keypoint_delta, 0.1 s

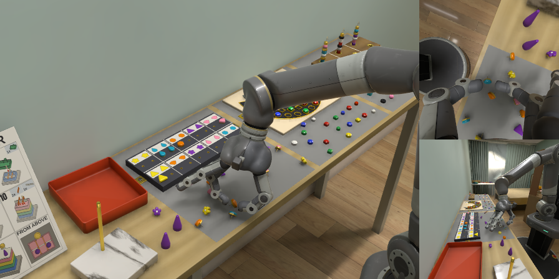R 96 903 971, -19 94 -29, -90 -6 43, 22, tips 0 -24 158, 30 124 157, 0 21 160, -30 124 157. Base. Camera 939, 3 59 81, 100 -5 0

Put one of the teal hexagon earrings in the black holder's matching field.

R500512500496500502504500498t500500500i500501500m500500500r500500500 B500500500
